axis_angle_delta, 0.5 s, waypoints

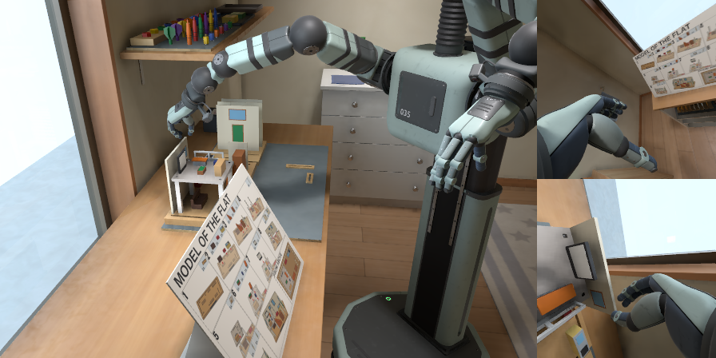R 586 -448 987, -30 -35 -89, 88 -47 -11, 16, tips 13 25 104, 20 53 106, 6 53 106, -8 34 55. L 434 358 1160, 0 0 -100, -100 0 0, 81, tips 13 10 103, 18 -89 104, 3 -89 105, -11 -90 102. Base. Camera 976 731 1458, -44 -77 -46, -87 50 -1

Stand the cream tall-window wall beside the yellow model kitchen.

right position: -9.5 -4.3 -0.3; rotation: 0.00 0.01 1.00 33.8; gripper: 1.6; thumb: 0.0 0.0 0.0; index: 0.0 0.0 0.0; middle: 0.0 0.0 0.0; ring: 0.0 0.0 -0.1
left position: 0.0 0.0 0.0; rotation: 0.99 -0.12 0.01 0.1
base: 0.0 0.0 0.0
